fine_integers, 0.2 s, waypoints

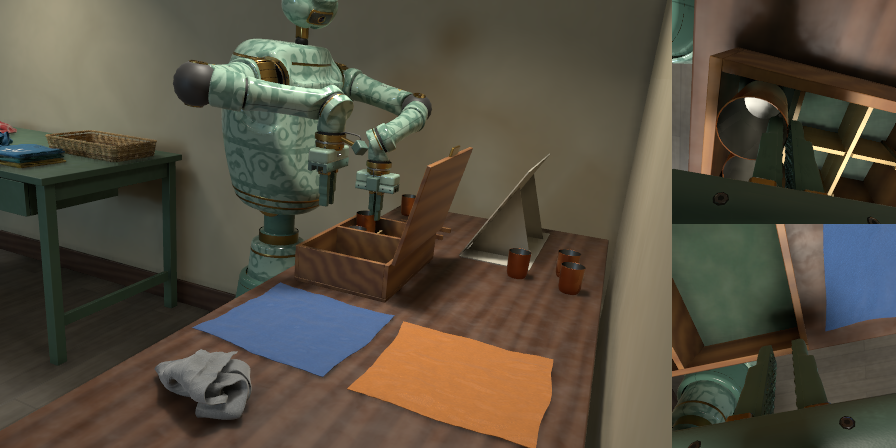R 327 -380 204, -1 2 -100, -4 -100 -2, 16. L 345 -85 103, 0 0 -100, 100 -3 0, 5. Base. Camera 846 -1551 516, -37 89 -28, 91 40 7
32723,-37960,20373,-31248,624,95,1578,34516,-8534,10329,22509,21907,23,490,0,0,0

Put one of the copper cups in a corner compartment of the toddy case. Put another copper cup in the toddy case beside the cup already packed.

32730,-37964,20369,-31248,626,95,1578,34552,-8551,8588,22497,21875,-14,478,0,1,0
